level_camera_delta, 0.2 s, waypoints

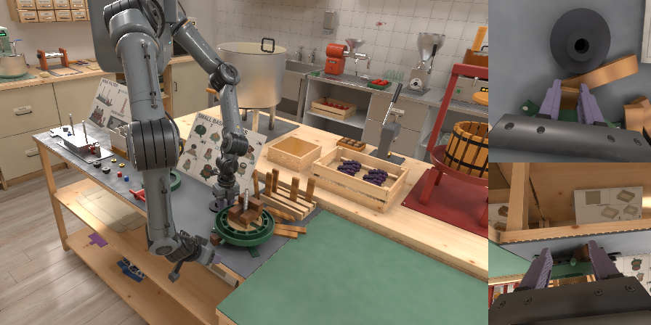R -72 775 825, 35 71 62, -87 0 49, 60. L -31 787 1092, 0 100 1, 89 0 45, 29. Base. Camera 817, 3 46 89, 100 -5 0

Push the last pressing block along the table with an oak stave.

R500500500 L494500498500506500471 B500500500
